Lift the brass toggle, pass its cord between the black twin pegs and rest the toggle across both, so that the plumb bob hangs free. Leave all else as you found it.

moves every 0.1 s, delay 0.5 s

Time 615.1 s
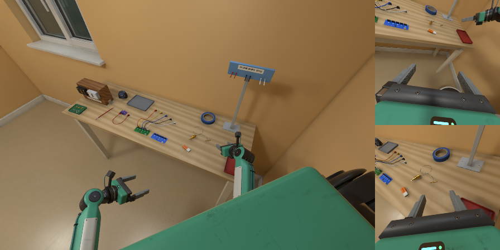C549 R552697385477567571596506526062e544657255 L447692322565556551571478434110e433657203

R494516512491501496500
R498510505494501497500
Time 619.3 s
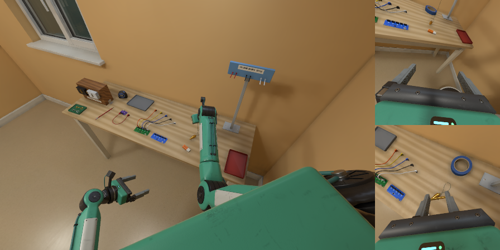C549 R517675414485584553596500527039e525645293 L447692322565556551571478434110e433657203

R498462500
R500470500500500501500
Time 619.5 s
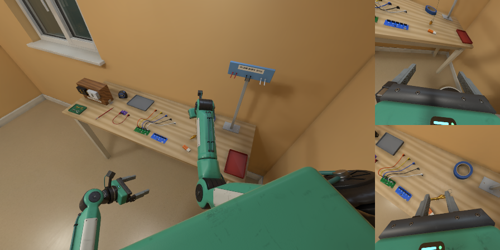C549 R513664415485583553596500528039e523642296 L447692322565556551571478434110e433657203

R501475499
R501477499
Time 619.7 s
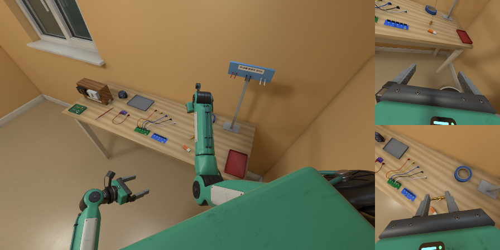C549 R510653415484583554596499529039e520640298 L447692322565556551571478434110e433657202

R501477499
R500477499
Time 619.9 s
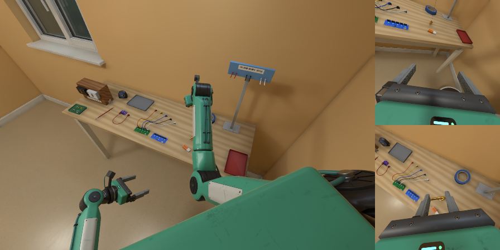C549 R509644415484583554596499529039e519638301 L447692322565556551571478434110e433657203

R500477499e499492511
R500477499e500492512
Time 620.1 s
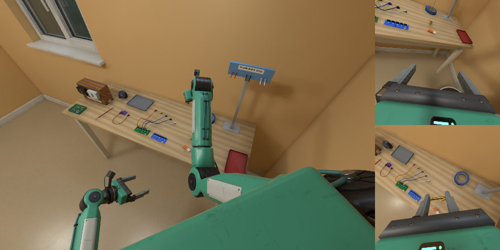C549 R509638415484583554596500529039e518636303 L447692322565556551571478434110e433657202

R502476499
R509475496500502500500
